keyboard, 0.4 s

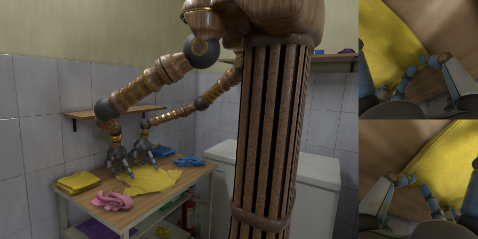R -254 570 1404, -10 99 -5, -61 -11 -78, 20, tips 0 -20 179, 146 0 158, 0 20 179, -146 0 157. L -374 571 1268, 2 99 12, -64 10 -76, 19, tips 0 18 178, 146 0 158, 0 -20 179, -146 0 158. Base. Camera 592, 0 17 98, 100 -3 0

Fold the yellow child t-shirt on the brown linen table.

R> d5 f1 w7 L> a5 s5 z3
